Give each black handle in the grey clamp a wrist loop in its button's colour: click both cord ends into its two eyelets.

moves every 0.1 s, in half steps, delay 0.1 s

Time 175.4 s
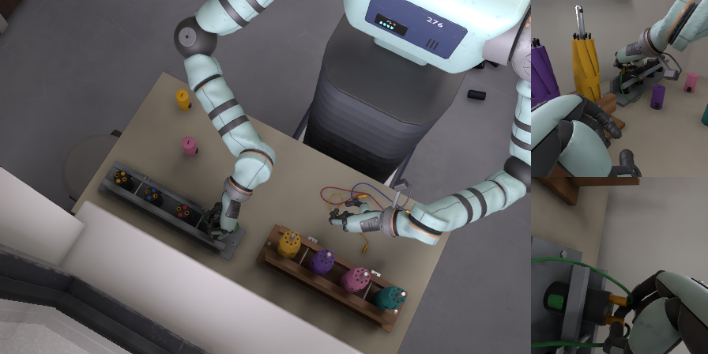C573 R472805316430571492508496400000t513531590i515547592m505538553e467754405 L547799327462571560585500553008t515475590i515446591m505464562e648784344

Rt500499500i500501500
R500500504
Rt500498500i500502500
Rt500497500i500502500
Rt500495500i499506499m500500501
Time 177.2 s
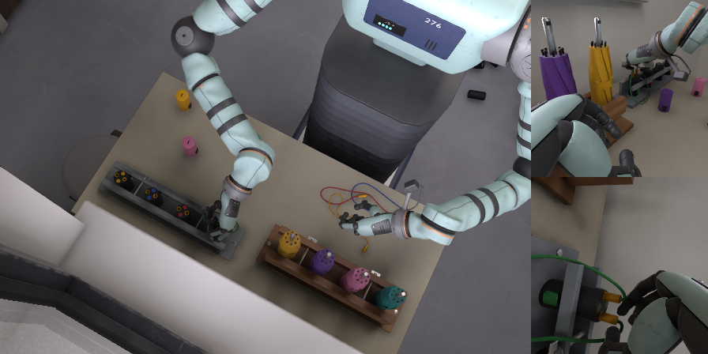C573 R472802316430571492508497400008t514525591i515554591m505537562e466752406 L554794323458570557581501559008t515475590i515446591m505464562e655782344

R549470508491506475500 L581456466500476500500e564476518
R557484508490506469500 L582462468500476500500e565474520
R564494509491506466500e507514501 L577470470499478498500e559474521
R567500512491506466500 L566476476501482497500e549476519
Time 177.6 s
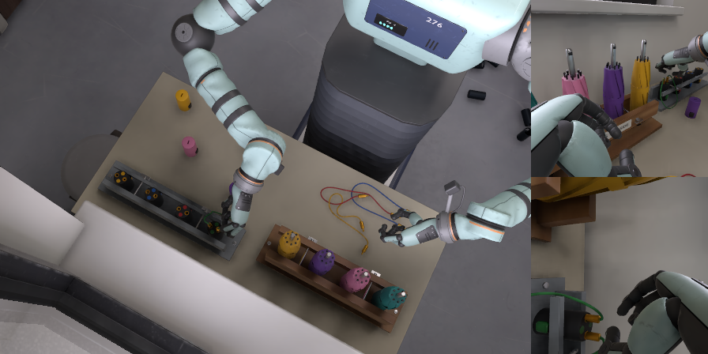C573 R483796317443582490503490401008t514525591i515554591m505537562e466753407 L572784315447570548568501573008t515475590i515446591m505464562e671776348

R570502513492506468500 L540486486502490499500
R572504512492506468500
R572506512492506468500
R575510512494506467500
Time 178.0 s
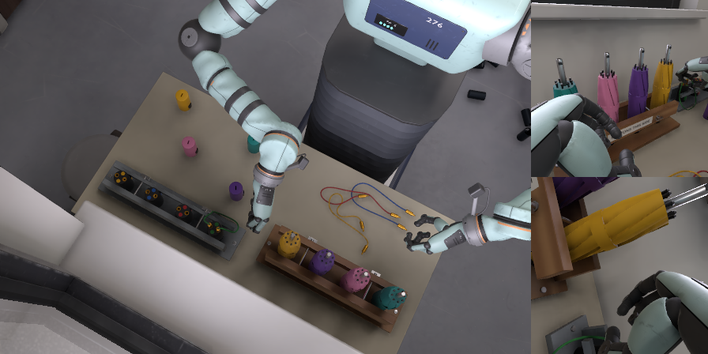C573 R499797319465593486495484401008t514525591i515554591m505537562e469759407 L581781311444570544561500579008t515475590i515446591m505464562e678772351

R576510511494506467500
R576510514494506467500e526532502
R576512514494506467500e527532504
R577514513495504469500e532536505
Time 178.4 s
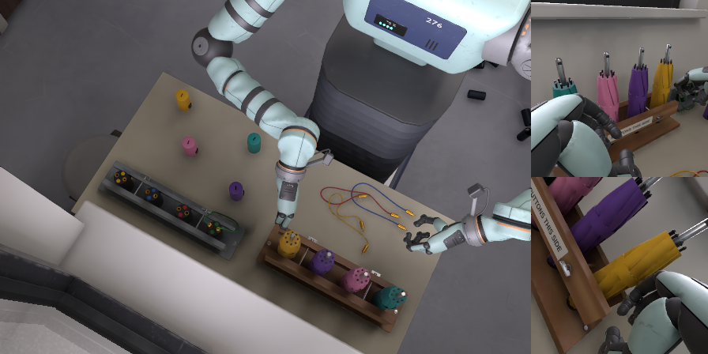C573 R517800322489598483486482403008t514525591i515554591m505537562e475767408 L581781311444570544562500579008t515475590i515446591m505464562e678772351

R578514515495504469500e536536508
R578516515497504468500
R578516515497504468500
R578518515496504466500
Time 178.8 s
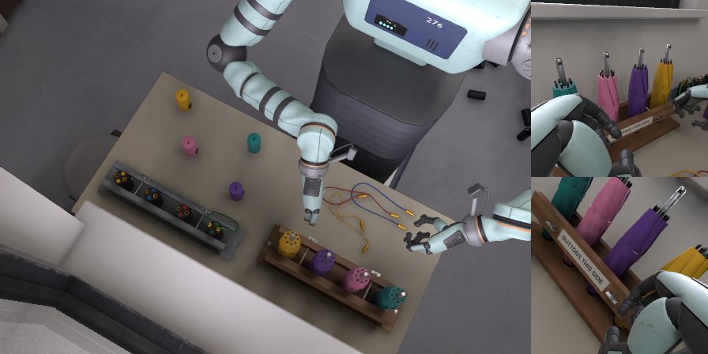C573 R535804324512597480478483404008t514525591i515554591m505537562e483775409 L581781311444570544562500579008t515475590i515446591m505464562e678772351

R577520518497504468500
R577520518497504468500e540530515 L499496503
R576520516497504468500
R575522517498502467500
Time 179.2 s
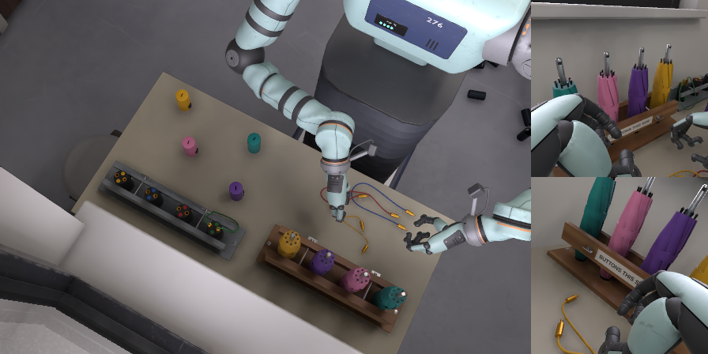C573 R554809328535591477470487405008t514525591i515554591m505537562e493783413 L581781311444570544562500579008t515475590i515446591m505464562e678772351

R571526519498502467500
R567528519498502467500
R554532517500502466500
R541530512501502468500
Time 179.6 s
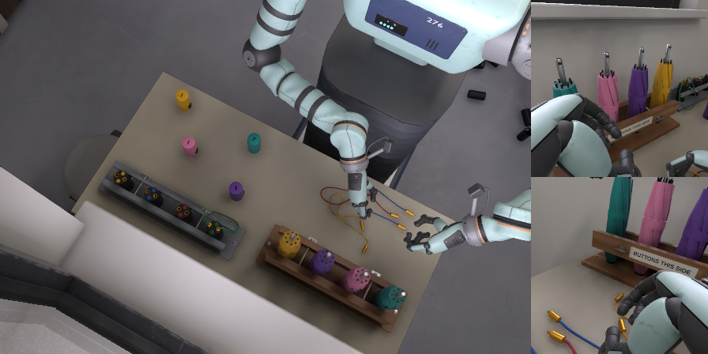C573 R571814331556579475466494406008t514525591i515554591m505537562e503789418 L581781311444570544562500579008t515475590i515446591m505464562e678772351

R523518508501500481500
Re497500499
R499498503499500498500
hold
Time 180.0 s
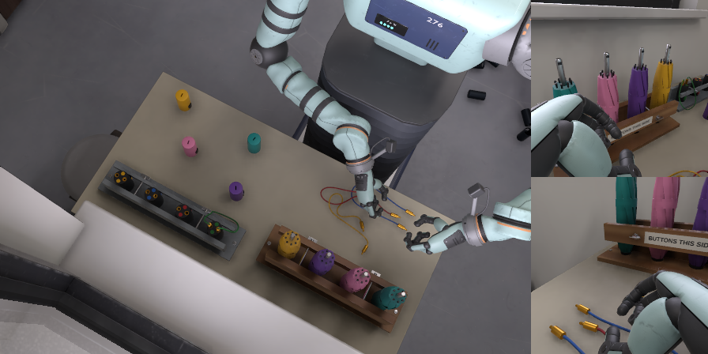C573 R577819332567570475465500406008t514525591i515554591m505537562e506791421 L581781311444570544562500579008t515475590i515446591m505464562e678772351

hold
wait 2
R497498504
R496498502 L498498505
hold
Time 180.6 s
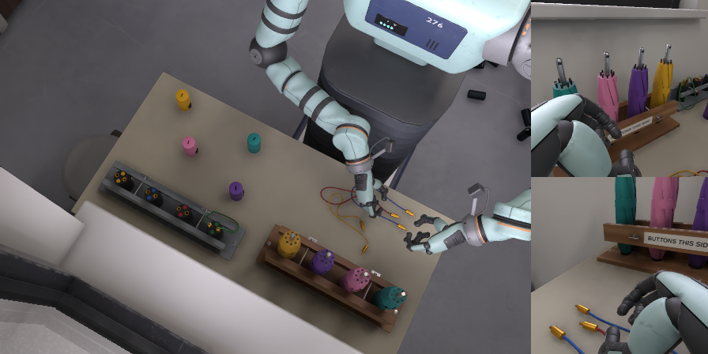C573 R577819333567570475465500406008t514525591i515554591m505537562e506791421 L581781311444570544562500579008t515475590i515446591m505464562e678772351

L499496503
hold
hold
R519504492500502500500
R538510482
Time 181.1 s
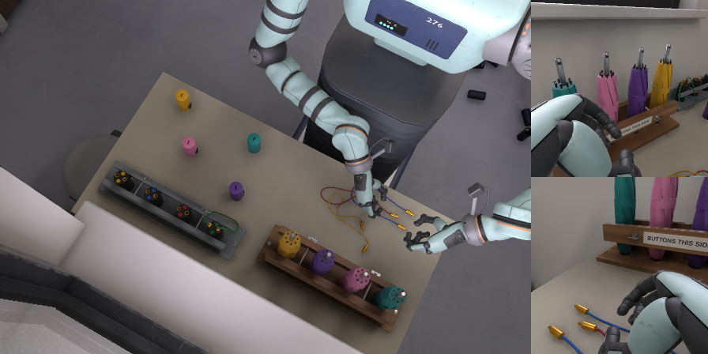C573 R576819332567570475465500406008t514525591i515554591m505537562e506791421 L581781311444570544562500579008t515475590i515446591m505464562e678772351

R536518483498504501500
R526522489e533502489
R515520494500502500500e518500491
R508516498e511500494
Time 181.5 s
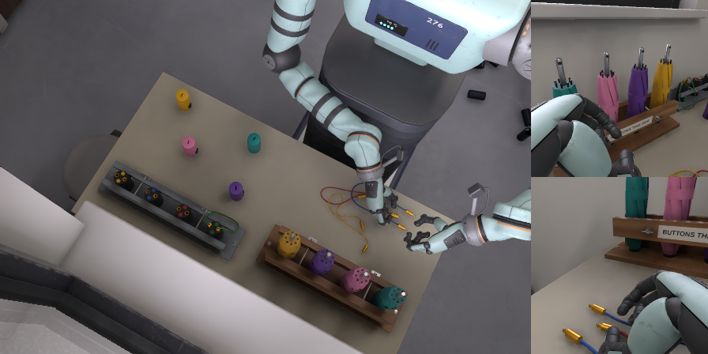C573 R584823328566570473463500407008t514525591i515554591m505537562e514792418 L581781311444570544562500579008t515475590i515446591m505464562e678772351

R503514501
R498510501
hold
R499502503
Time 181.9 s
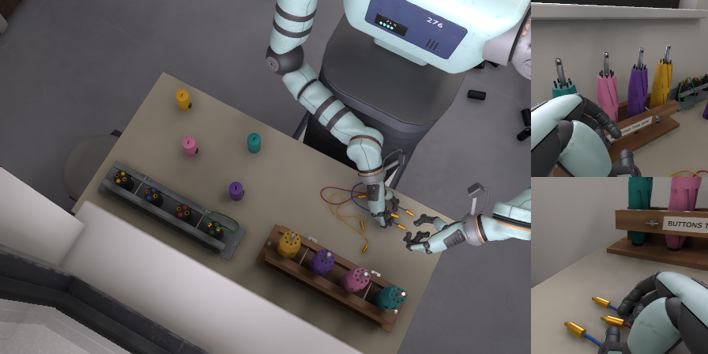C573 R585826328566570473463500407008t514525591i515554591m505537562e516792417 L581781311444570544562500579008t515475590i515446591m505464562e678772351

Rt500502500i499498501
Rt500504500i500496501
hold
Ri500501500
hold
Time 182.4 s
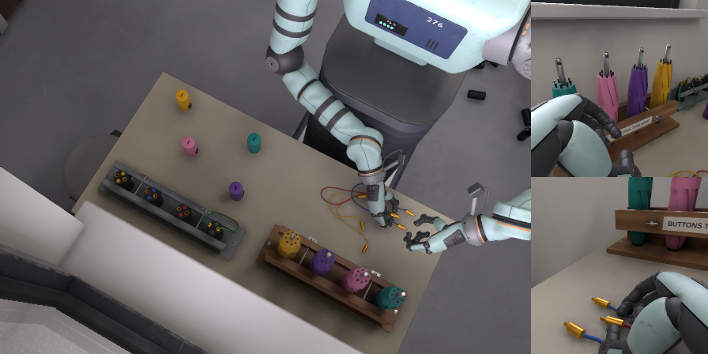C573 R585826328566570473463500407004t515528591i515552592m505537562e516792417 L581781311444570544562500579008t515475590i515446591m505464562e678772351

Rt500502500
Rt500503500
Rt500503500
Rt500504500
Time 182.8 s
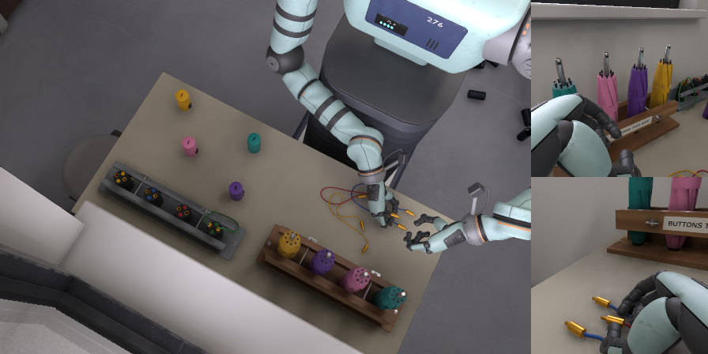C573 R585827328566570473463500407003t515529591i515554591m505537563e516792417 L581781311444570544562500579008t515475590i515446591m505464562e678772351

hold
Rt499503500
Rt499503500
Rt499499499i499500500
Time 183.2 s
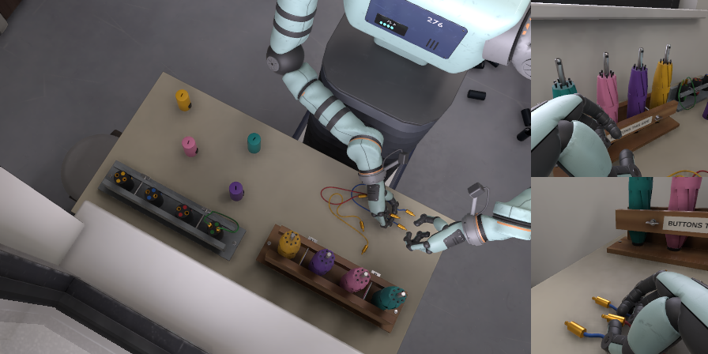C573 R585827328566570473463500407000t515533591i515554591m505537563e516792418 L581781311444570544562500579008t515475590i515446591m505464562e678772351

Rt500502497i500497499m500500498
Rt500504496i500494498m500500497
hold
Rm500500497
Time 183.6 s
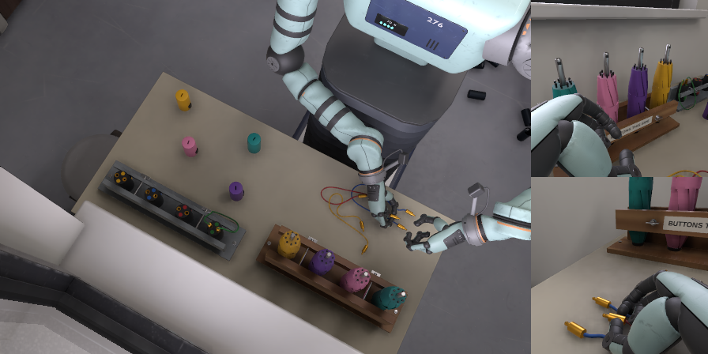C573 R585827328566570473463500407000t515534589i515552590m506537561e516792417 L581781311444570544562500579008t515475590i515446591m505464562e678772351

Ri501496499m500500497
hold
Rm500500497
hold
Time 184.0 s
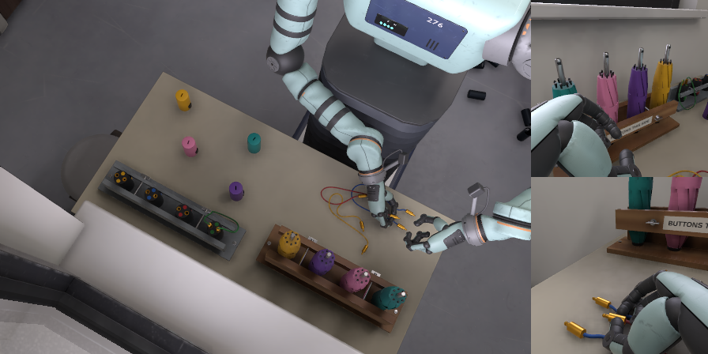C573 R585827328566570473463500407000t515534589i515552590m506537557e516792417 L581781311444570544562500579008t515475590i515446591m505464562e678772351

Rm500500498
R499500503m500500498
R499498503m500500498
hold
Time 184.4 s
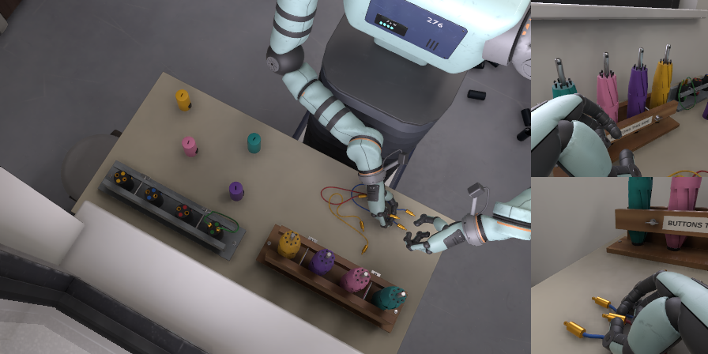C573 R585827328566570473463500407000t515534589i516552590m506537555e516792417 L581781311444570544562500579008t515475590i515446591m505464562e678772351

hold
Ri500496499m500501499
Rt500501499i500497499m500500501
Rt499495501i499500501m500500505
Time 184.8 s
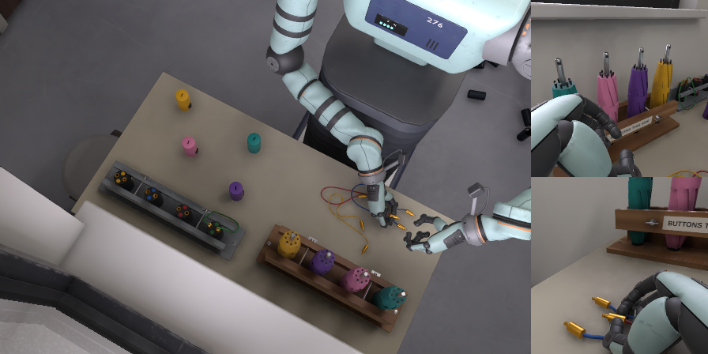C573 R585827328566570473463500407000t515534589i515552590m506537553e516792417 L581781311444570544562500579008t515475590i515446591m505464562e678772351

Rt499491502i499502501m500499508
Rt499491502m500501506
Rt500492501i500503501m500500505
Rt500495500m500500502
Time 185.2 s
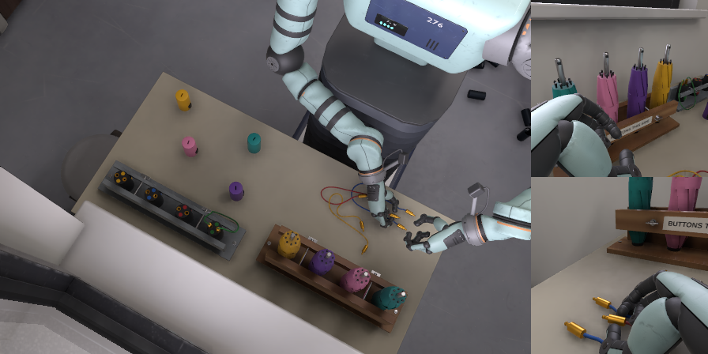C573 R585826328566570473463500407005t514526591i515552591m506537560e516792417 L581781311444570544562500579008t515475590i515446591m505464562e678772351

R498498501t500496500i499503502
R497496499t500501500i500500502
Rt500504500i500497501
R498496501i500496500
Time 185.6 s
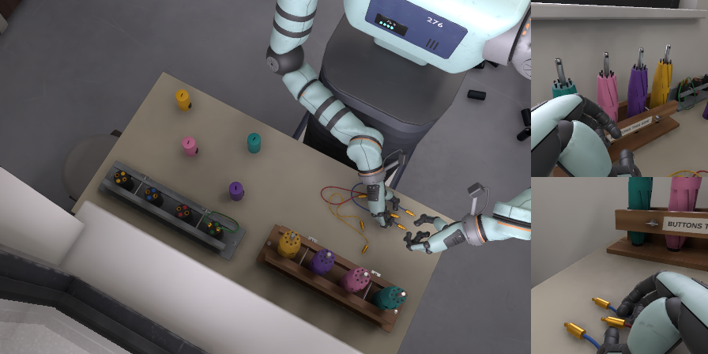C573 R585826328566570473463500407008t515523591i515552591m506537562e516792417 L581781311444570544562500579008t515475590i515446591m505464562e678772351

Rt500504500i500495500
Rt500503500i500495500
Ri501495500
Rt500503500i501495500
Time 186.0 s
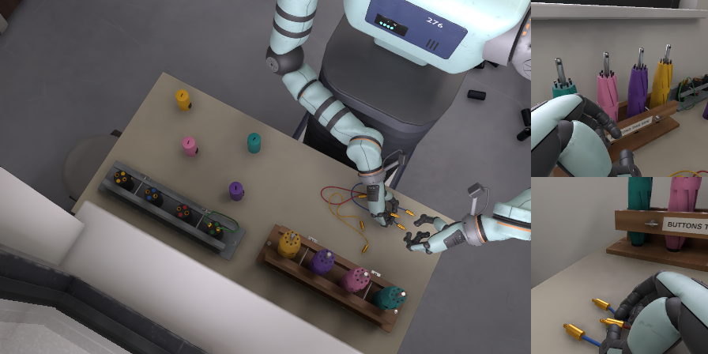C573 R585826328566570473463500407001t515528591i515547592m506537562e516792417 L581781311444570544562500579008t515475590i515446591m505464562e678772351

Rt500503500i500499500
Rt500502499i500497499
Rt500503498i500496498m500500498
Rm500500497
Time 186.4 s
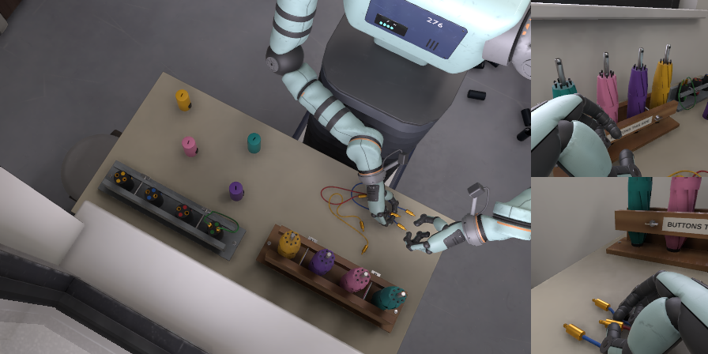C573 R585826328566570473463500407000t515529591i515546592m506537562e516792417 L581781311444570544562500579008t515475590i515446591m505464562e678772351

Ri501496498
Rm500500497
hold
hold
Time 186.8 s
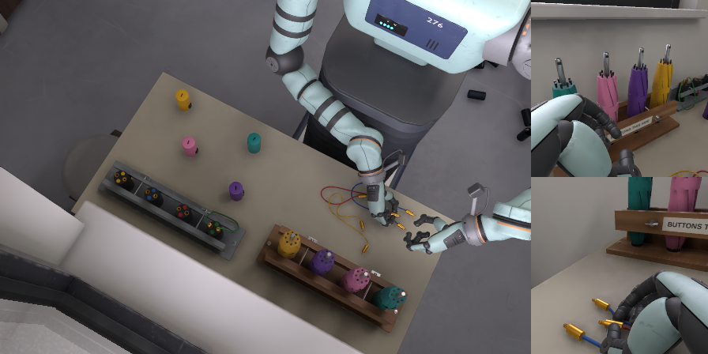C573 R585826328566570473463500407000t515528591i516545592m506537558e516792417 L581781311444570544562500579008t515475590i515446591m505464562e678772351

hold
Rt500502499i500498498
R499492503t500500499i500502499m500500502
R496482502t500497500i499507500m500500504
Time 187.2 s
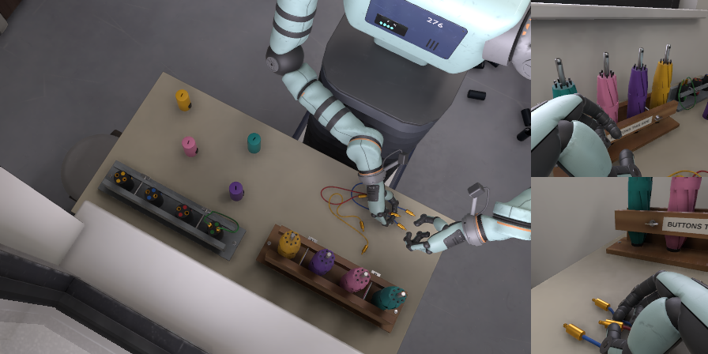C573 R585826328566570473463500407000t515528591i516545592m506537557e516792417 L581781311444570544562500579008t515475590i515446591m505464562e678772351

R493476504502500499500i499508500m499500505
R484478508513500495500t500497500
R474480511524500490500t500498500
R473482512529500487500
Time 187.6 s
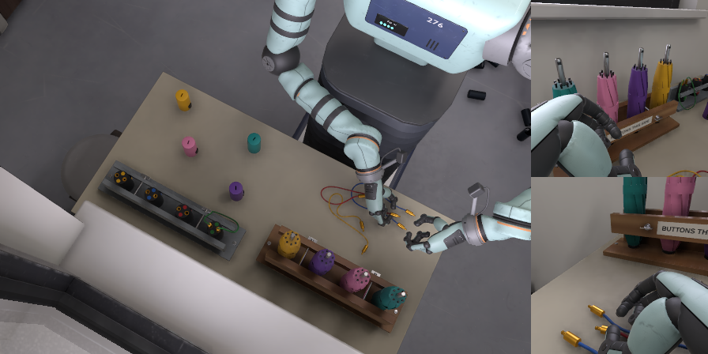C573 R582822329568570478462507408006t515526590i515553592m505537562e513792417 L581781311444570544562500579008t515475590i515446591m505464562e678772351

R474484511530500489500e466484479
R484490508519500492500
hold
R499496503
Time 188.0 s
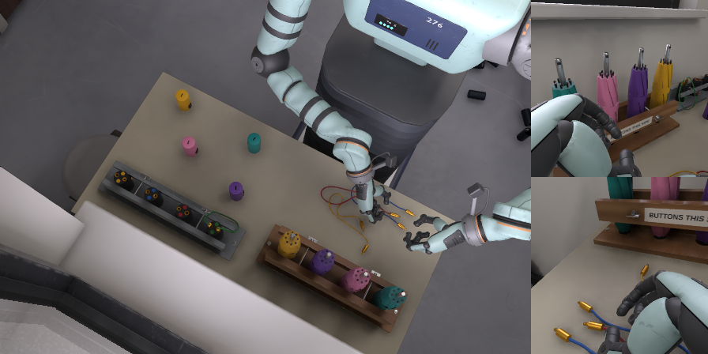C573 R578820331573567489463526411008t515525590i515554592m505537563e507789414 L581781311444570544562500579008t515475590i515446591m505464562e678772351

hold
R500500504
R500512516
R501524527
R501524522
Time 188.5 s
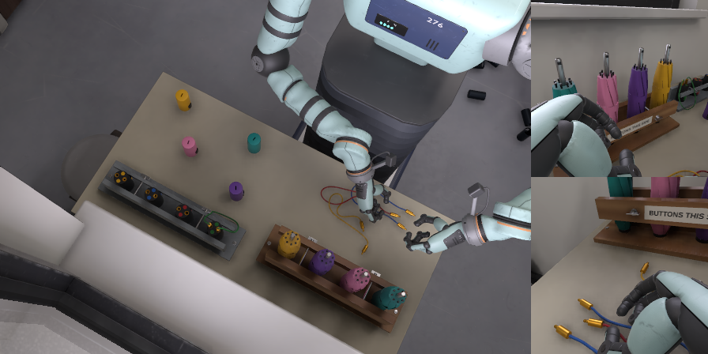C573 R578821332573567489463526411008t515525590i515554592m505537563e507790415 L581781311444570544562500579008t515475590i515446591m505464562e678772351

R500518509
R503510496
R504504486
R508502480
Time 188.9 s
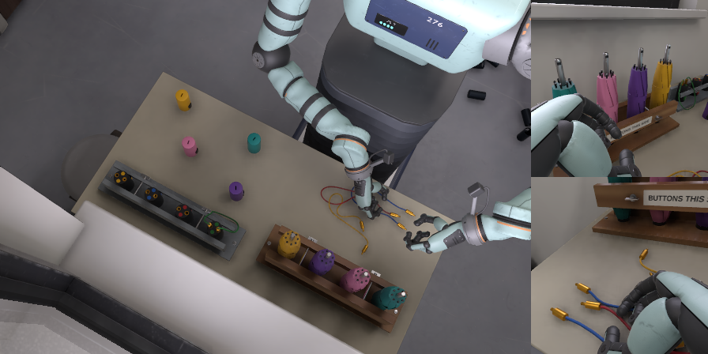C573 R578825334573567489463525410007t515525590i515553592m505536562e508791418 L581781311444570544562500579008t515475590i515446591m505464562e678772351

R510500476m501500500
R514500475
R514498479i499502500m501501501
R509492491
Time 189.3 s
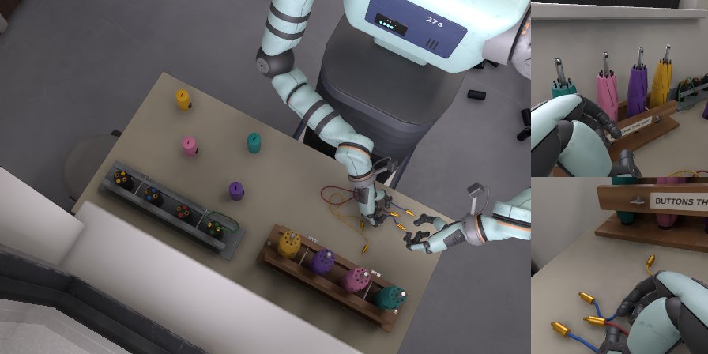C573 R580825329573568489463525410007t515525590i515553591m505536561e510790413 L581781311444570544562500579008t515475590i515446591m505464562e678772351

R501484502498500501500
R498480508487500505500i500501501e492502511
R496482514475500509500m499500500
R497484515470498511500i500499500
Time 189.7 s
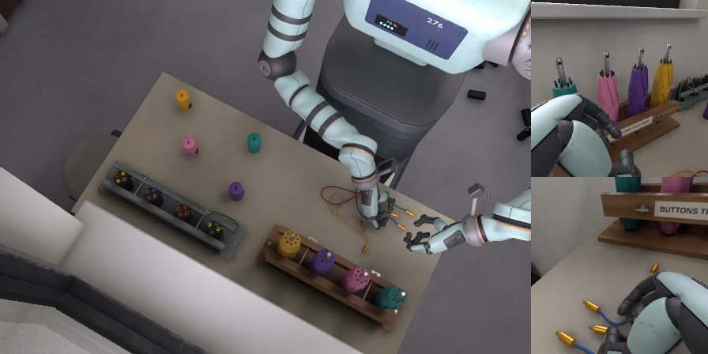C573 R581823328572569486463521410008t515525590i515555591m506537563e511790413 L581781311444570544562500579008t515475590i515446591m505464562e678772351

R498486513470500511500
R498492508481500508500
hold
hold
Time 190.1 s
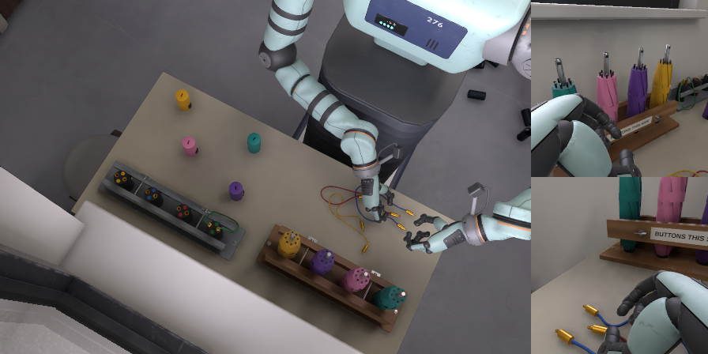C573 R581821330566570473462500407008t515525590i515554592m505537563e511792420 L581781311444570544562500579008t515475590i515446591m505464562e678772351

R515496485502502499500
R531496470504504500500
R532500467504504500500
R524502473504504500500e528492467
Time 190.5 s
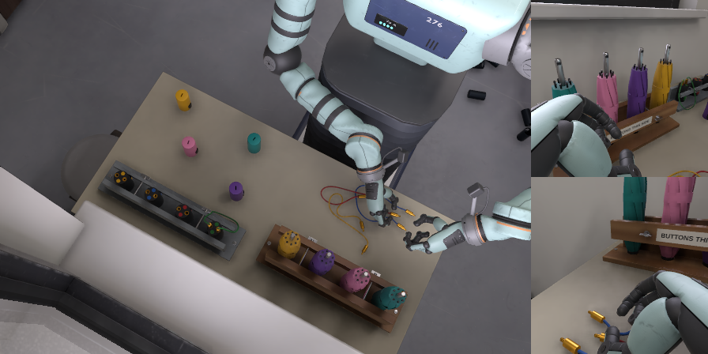C573 R584821326566570474461502408008t515525590i515554592m505537563e516792416 L581781311444570544562500579008t515475590i515446591m505464562e678772351

R517506482505504502500
R511512487
R509512491502502499500
R504514495
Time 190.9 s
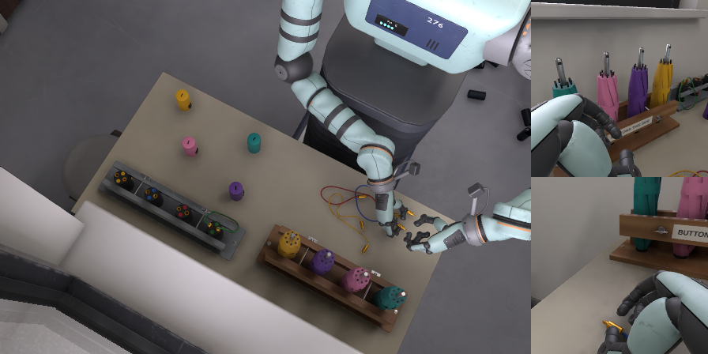C573 R588823321565572474459504409008t515525590i515554592m505537563e521790411 L581781311444570544562500579008t515475590i515446591m505464562e678772351

R502512499500500500500
R501510502
hold
R499500503
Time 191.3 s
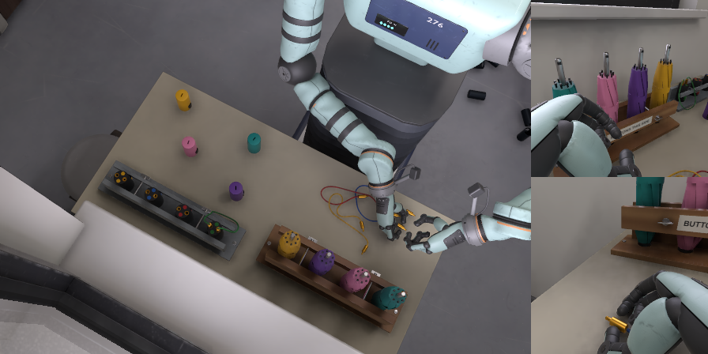C573 R589826320565572474459505409008t515525590i515554591m505537563e523790410 L581781311444570544562500579008t515475590i515446591m505464562e678772351

Rt500502500i500498500
Rt500504500i500496500
R499500503t500504500
Ri500496501
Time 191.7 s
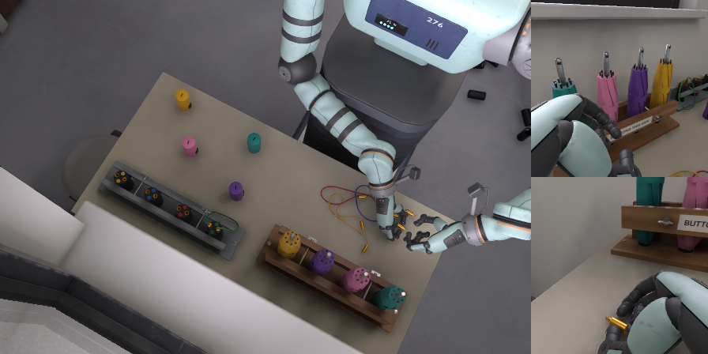C573 R589827320565572474459505409005t515527590i515552591m505537563e523790410 L581781311444570544562500579008t515475590i515446591m505464562e678772351

Rt500502500i500496501
Ri501496501
Rt500503500i501495500
Rt500499499i500499499
